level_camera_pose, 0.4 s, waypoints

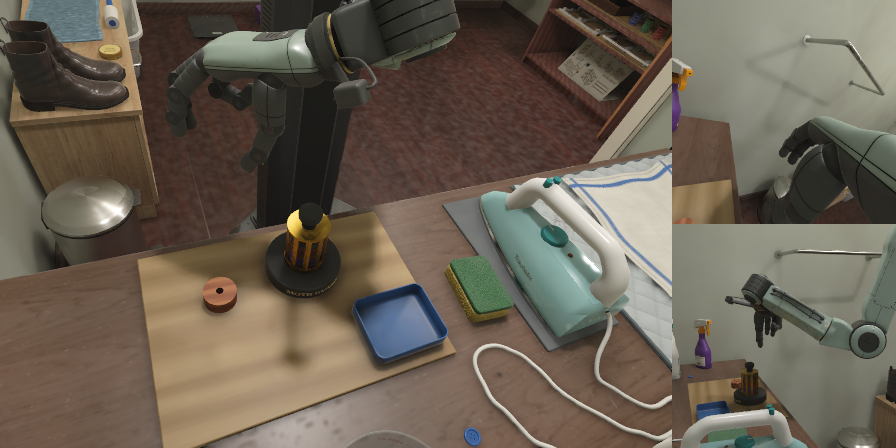R -92 335 412, -31 95 -6, -91 -28 30, 68, tips 20 12 149, 30 100 150, 8 99 150, -13 48 80. Camera 532, 11 74 66, 99 -15 0
R477584353469595494409472530068t500500500i500500500m500500500r500500500

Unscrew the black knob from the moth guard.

R491586348483598494402483505055t500506500i500494500m500494500
